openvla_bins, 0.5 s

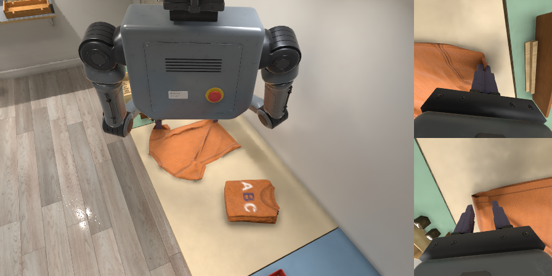R 35 -116 1539, -16 52 84, 45 80 -41, 41. L -257 -64 1501, -5 70 71, 3 -71 70, 4. Base. Camera 1861, 5 -70 -71

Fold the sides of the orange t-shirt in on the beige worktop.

122 123 143 103 137 118 104 128 128 128 128 128 128 3 128 128 128
